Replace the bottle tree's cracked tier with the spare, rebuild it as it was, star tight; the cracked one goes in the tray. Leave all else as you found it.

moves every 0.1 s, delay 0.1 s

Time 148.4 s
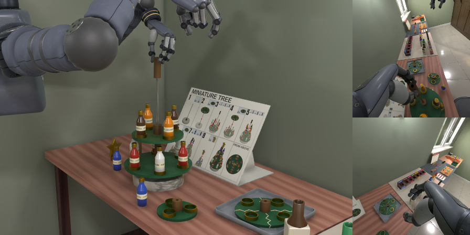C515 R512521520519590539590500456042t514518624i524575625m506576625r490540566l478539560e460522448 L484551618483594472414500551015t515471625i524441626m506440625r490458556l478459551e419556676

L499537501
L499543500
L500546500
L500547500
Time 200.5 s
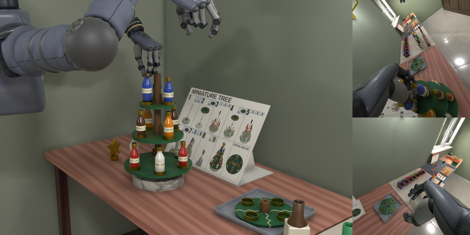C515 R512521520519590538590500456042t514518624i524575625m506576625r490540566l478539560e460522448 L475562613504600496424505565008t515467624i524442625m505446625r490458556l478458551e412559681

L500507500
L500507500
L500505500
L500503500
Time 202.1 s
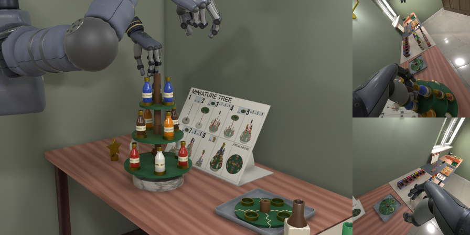C515 R512521520519590539590500456042t514518624i524575625m506576625r490540566l478539560e460522448 L475560614504600496423505563025t515474624i524434625m506436625r490459557l478459552e412558681

L485483539500474501500l501503504
L488496546500470501500r500501503l501502504
L491509545500468501500r500500502l501501503
L493517539500468501500r500500502
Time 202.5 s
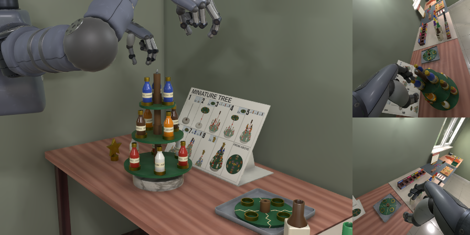C515 R512521520519590539590500456042t514518624i524575625m506576625r490540566l478539560e460522448 L469554631504600498404505528036t515479624i524428625m506428625r490460563l479461557e403553688

L493522533501468501500r500500502l500500502
L492524529501468501500r500500502
L490526526500468500500
L489527524500468500500
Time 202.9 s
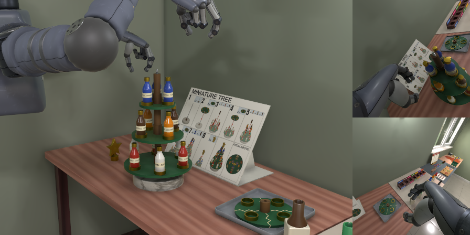C515 R512521520519590539590500456042t514518624i524575625m506576626r490540566l478539560e460522448 L466564645504600500402504480036t515479624i524428625m506428625r490460565l479461559e392554692

L489528521500468501500
L489528518500468501500
L488529515500468501500e500502499
L487529514500468501500e500492503
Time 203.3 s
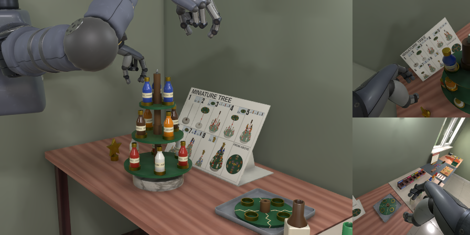C515 R512521520519590538590500456042t514518624i524575625m506576625r490540566l478539560e460522448 L461576654503600501422503437036t515479624i524428625m506428625r490460566l479461559e388559692

L486528513500468501500e503489503
L485529511500468501500e506486503
L485530510499467500500e508478504
L484531510499467500500e509474504
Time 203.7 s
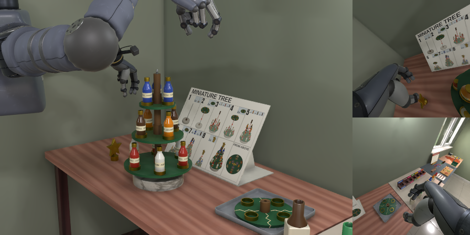C515 R512521520519590538590500456042t514518624i524575625m506576625r490540566l478539560e460522448 L455589659501600502459502409036t515479624i524428625m506428625r490460566l479461559e389554693

L483532509500467501500e513478501
L482533508500468501500e512487499
L481534507499468500500e508497498
L481536506499468500500e504507498
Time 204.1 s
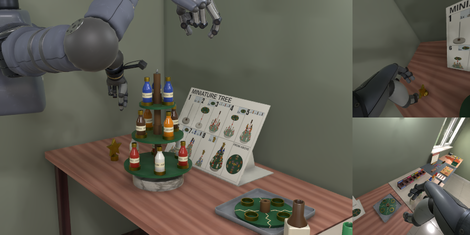C515 R512521520519590539590500456042t514518624i524575625m506576625r490540566l478539560e460522448 L447603663500600501507501400036t515479624i524428625m506428625r490460566l479461559e393546694

L481539507499468500500
L481542508499468500500
L484543511499470500500
L489542514500474500500
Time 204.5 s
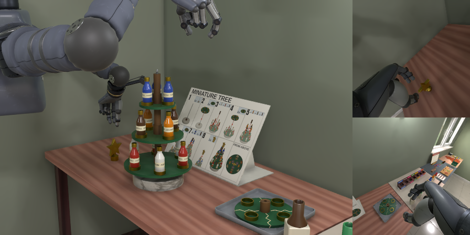C515 R512521520519590538590500456042t514518624i524575625m506576625r490540566l478539560e460522448 L439620666500600500552500414036t515479624i524428625m506428625r490460566l479461559e393552692

L496532514500482500500
L502519512500490500500
L503508507500495499500
hold
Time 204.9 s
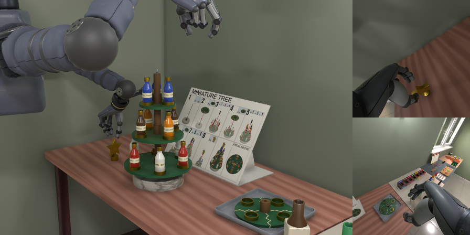C515 R512521520519590538590500456042t514518624i524575625m506576625r490540566l478539560e460522448 L438631672500600500570500429036t515479624i524428625m506428625r490460566l479461559e392558691

L500499500500500500500
L500499500
L500500500
L499504500
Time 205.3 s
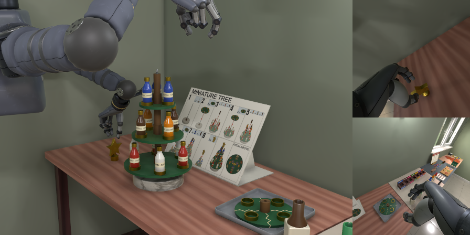C515 R512521520519590539590500456042t514518624i524575625m506576625r490540566l478539560e460522448 L438632672500600500571500430036t515479624i524428625m506428625r490460566l479461559e392558691

L498509499e502501499
L498515499e503503498
L500519499
L500518500
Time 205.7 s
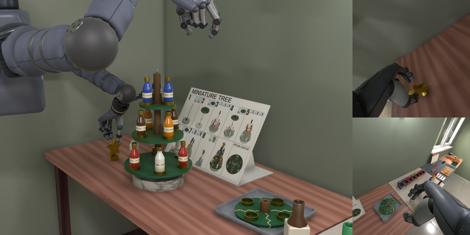C515 R512521520519590538590500456042t514518624i524575625m506576625r490540566l478539560e460522448 L438637672500600500571500430036t515479624i524428625m506428625r490460566l479461559e393559690

L500512500
L500506500
hold
hold
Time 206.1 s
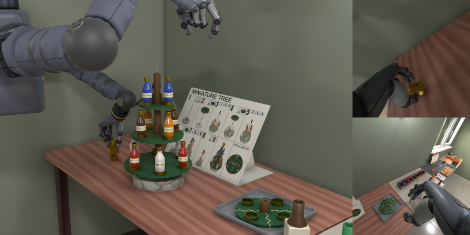C515 R512521520519590538590500456042t514518624i524575625m506576625r490540566l478539560e460522448 L438641672500600500571500430036t515479624i524428625m506428625r490460566l479461559e394562689

hold
L499500500t500496500i500505500m500505500
L499501500
Lt500496500i500505500m500505500
L500501500t500497500i500505500m500505500
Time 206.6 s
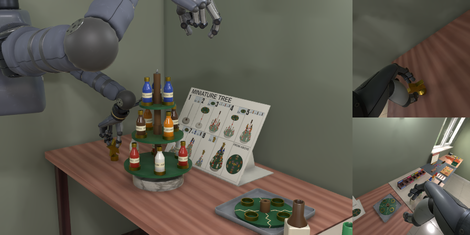C515 R512521520519590538590500456042t514518624i524575625m506576625r490540566l478539560e460522448 L438642672500600500571500430028t515475624i524432625m506432625r490460566l479461559e393562689

L500502500t500497500i500505500m500505500
Lt500497500i500505500m500505500
Lt500497500i500505500m500505500
Lt500496500i500505500m500505500
